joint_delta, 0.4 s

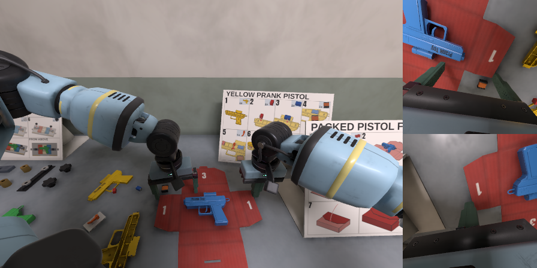R joints 125 2 -93 70 -88 88 -144, 561 37 827, 1 -1 -100, -53 85 -1, 0. L joints -18 130 42 124 102 -61 100, 439 256 829, 2 -4 -100, -62 78 -5, 110. Torso joints 308. Base. Camera 222 44 1230, 74 41 -53, 49 -87 0

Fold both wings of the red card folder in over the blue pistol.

R507489509497510506507501 L508510514491520498499500 B500500500
